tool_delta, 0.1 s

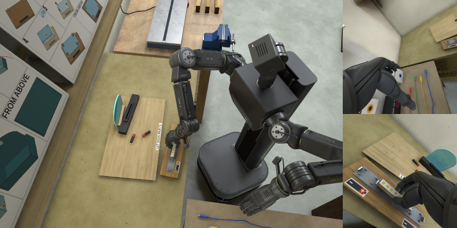R 7 1208 561, 18 98 -8, -96 19 18, 11, tips 13 28 104, 20 52 105, 5 52 105, -9 35 47, -18 35 43. L 281 953 237, 0 100 0, 92 0 39, 81, tips 13 10 103, 18 -89 104, 3 -90 105, -11 -90 102, -24 -88 86. Camera 1267, -1 85 53, 100 1 0

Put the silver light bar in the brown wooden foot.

R500501507498499499489t501512496i499493498m500494498r500500500l500500500 L500500500500500500500
